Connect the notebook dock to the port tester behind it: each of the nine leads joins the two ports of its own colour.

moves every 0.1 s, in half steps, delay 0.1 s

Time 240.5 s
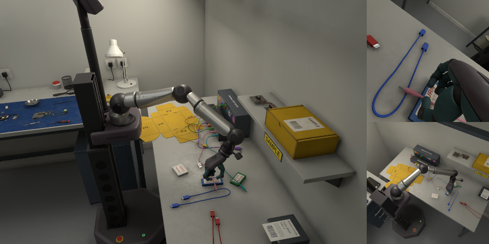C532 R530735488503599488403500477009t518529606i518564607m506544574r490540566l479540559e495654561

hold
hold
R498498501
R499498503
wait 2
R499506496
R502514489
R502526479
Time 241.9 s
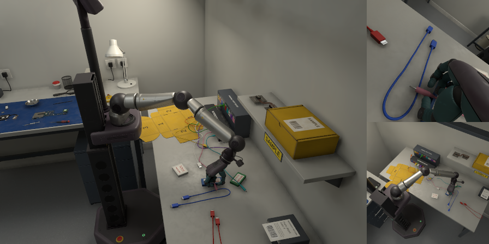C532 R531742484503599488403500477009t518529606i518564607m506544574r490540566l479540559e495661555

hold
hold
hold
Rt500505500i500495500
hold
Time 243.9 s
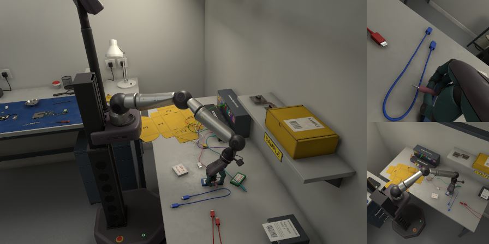C532 R531740483503599488403500477000t517536605i519556607m506544566r491540559l479540553e495660555

R498494501
Rm500501498r500501499l500501499
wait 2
R497492509500496500500r500501499l500500499
R496484522500492500500
R493468543499482498500
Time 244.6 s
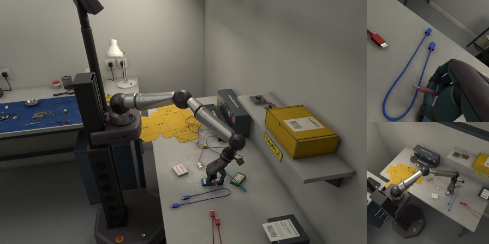C532 R531739484503599488403500477000t517537605i519556607m506545563r490542557l478542551e495659555

R489452566497474499500
R488436588496464498500
R485424605494456499500
R483418616494452499500
R482414619494450499500
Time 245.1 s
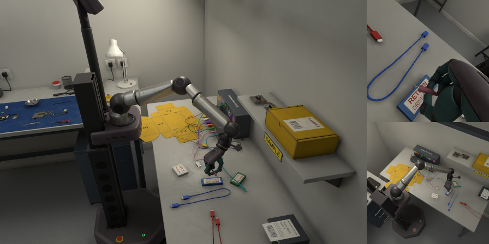C532 R530731496506599487408500460000t517537605i519556607m506545563r490542556l478542551e493645574

R481414620496450498500
R482416619496450498500
R485420617496450498500
R491428618496450498500
R503444617498452497500
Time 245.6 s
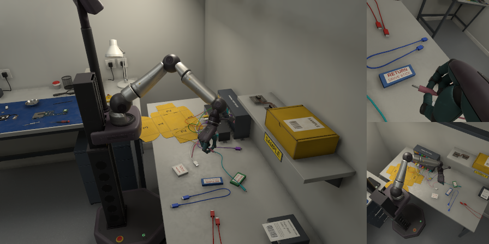C532 R527714519512598487427500431000t517537605i519556607m506545563r490542556l478542551e479625599

R514462619498452497500
R530482622498452497500
R542498624498452497500t503512494i503486491r500501500
R551510627497450495500
R555516630498450494500
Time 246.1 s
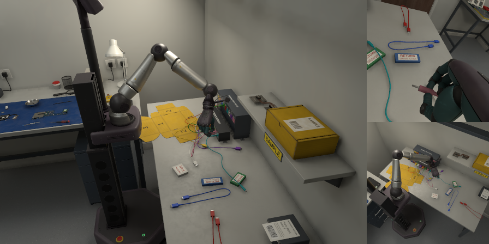C532 R531707543518598490454500411000t518536605i519556607m506545563r490542556l478542551e464616612

R555518630498450494500
R555518630501450494500
R557520626501450494500
R558520620501452494500
R559524603499460496500
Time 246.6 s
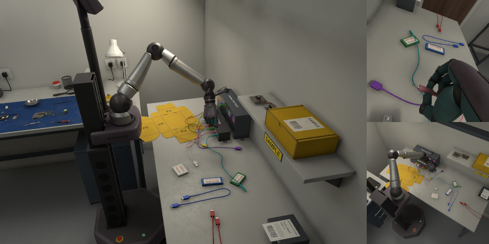C532 R542710569524597496486500401000t518536605i519555607m506545563r490543556l478542551e457617621

R556528585499468496500
R552530559501478497500
R548530538
R537524518
R526518509
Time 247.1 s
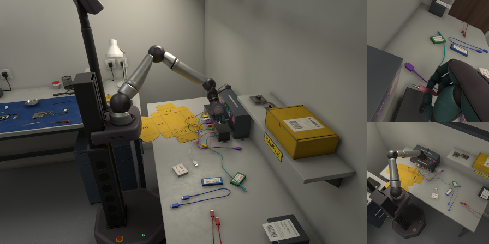C532 R553716585526596501507499400000t518536605i519555607m506545563r490543556l478542551e459623625

R514510503
hold
hold
hold
hold
